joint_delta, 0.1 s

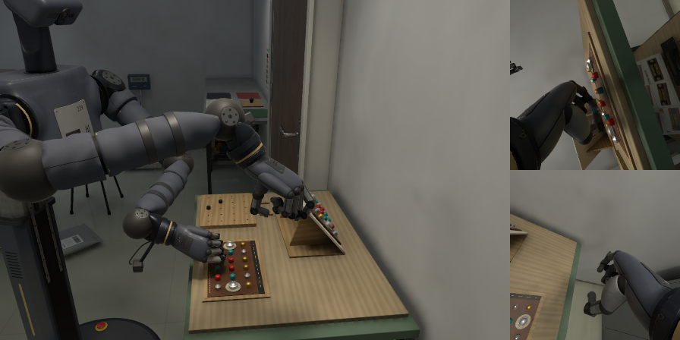R joints 92 37 -82 75 -114 70 -140, 701 -221 253, 0 0 -100, 100 0 0, 28, tips 16 17 107, 16 77 108, 6 43 74, -10 40 66, -21 39 59. L joints 52 -6 -92 81 -15 -101 27, 527 -59 45, 50 73 -47, -82 57 0, 3, tips 18 -34 106, 18 -58 108, 7 -45 63, -10 -43 56, -22 -41 51. Torso joints 736. Base. Camera 782 -857 625, -19 90 -39, 98 21 1

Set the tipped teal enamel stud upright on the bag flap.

R500500500500500500500501t500500499i500500500m500500500r500500500l500500499 L497499498494498505505497t501497498i501505498m500500500r500501501l500500500 B500500500
